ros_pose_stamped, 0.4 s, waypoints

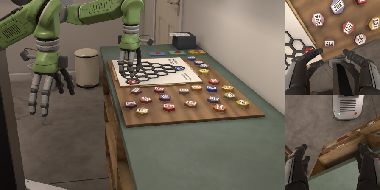R 392 -238 147, 0 0 -100, 0 100 0, 126, tips 18 -74 147, 18 74 147, -18 74 147, -18 -74 147. L 478 168 111, -1 0 -100, 2 -100 0, 51, tips 18 34 147, 18 -33 147, -18 -33 147, -18 33 147. Base. Camera 902 -1003 554, -28 87 -40, 95 31 2
right_pose: {position: {x: 0.3923, y: -0.2382, z: 0.1473}, orientation: {x: 0.000, y: -1.000, z: 0.000, w: 0.001}}
right_gripper: {position: 0.1261}
right_thumb: {thumb_x: 0.0184, thumb_y: -0.0738, thumb_z: 0.1467}
right_index: {index_x: 0.0184, index_y: 0.0736, index_z: 0.1467}
right_middle: {middle_x: -0.0184, middle_y: 0.0736, middle_z: 0.1467}
right_ring: {ring_x: -0.0184, ring_y: -0.0736, ring_z: 0.1467}
left_pose: {position: {x: 0.4783, y: 0.1680, z: 0.1107}, orientation: {x: 1.000, y: 0.009, z: -0.004, w: 0.001}}
left_gripper: {position: 0.0512}
left_thumb: {thumb_x: 0.0184, thumb_y: 0.0341, thumb_z: 0.1465}
left_index: {index_x: 0.0184, index_y: -0.0331, index_z: 0.1465}
left_middle: {middle_x: -0.0184, middle_y: -0.0331, middle_z: 0.1465}
left_ring: {ring_x: -0.0184, ring_y: 0.0330, ring_z: 0.1465}
base: {forward: 0.0000, left: 0.0000, turn_left: 0.000}

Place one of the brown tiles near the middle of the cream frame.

right_pose: {position: {x: 0.3922, y: -0.2382, z: 0.1473}, orientation: {x: 0.000, y: -1.000, z: 0.000, w: 0.000}}
left_pose: {position: {x: 0.4796, y: 0.1711, z: 0.0676}, orientation: {x: 1.000, y: 0.009, z: 0.000, w: 0.001}}
left_gripper: {position: 0.0523}
left_thumb: {thumb_x: 0.0184, thumb_y: 0.0344, thumb_z: 0.1465}
left_index: {index_x: 0.0184, index_y: -0.0335, index_z: 0.1466}
left_middle: {middle_x: -0.0184, middle_y: -0.0335, middle_z: 0.1466}
left_ring: {ring_x: -0.0184, ring_y: 0.0335, ring_z: 0.1466}
